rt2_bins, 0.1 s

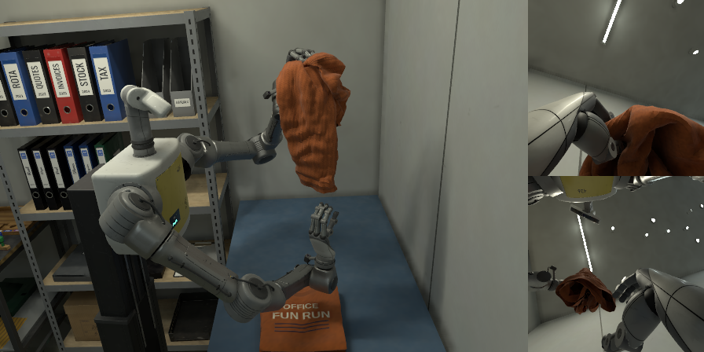R 587 98 418, 37 55 75, -41 -63 66, 66, tips 12 10 134, 25 92 135, 6 92 135, -11 93 131. L 533 204 860, 58 -82 4, 1 -4 -100, 5, tips 16 -33 135, 25 -54 136, 8 -54 137, -12 -52 132. Base. Camera 606 -1126 1077, -16 90 -40, 99 14 -7

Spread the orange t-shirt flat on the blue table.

0 128 128 128 128 128 128 93 128 128 128 128 128 128 128 128 128 128 128 128 128 128 128 128 128 128 254 128 128 128 128 128 128 128 128 128 128 128 128 128 128 128
